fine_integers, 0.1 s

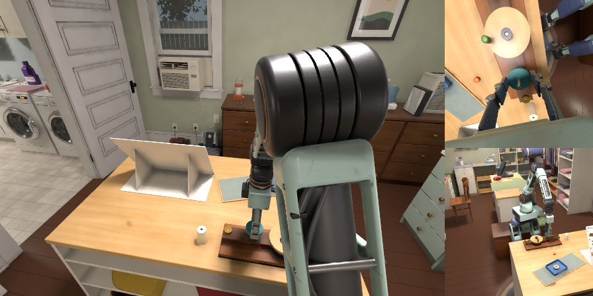R 453 3 115, -1 0 -100, -98 21 0, 56. Base. Camera 10 131 685, 85 -4 -52, -4 -100 0
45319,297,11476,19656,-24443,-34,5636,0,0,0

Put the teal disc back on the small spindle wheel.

45315,242,9077,19649,-24501,10,4503,3,4,0
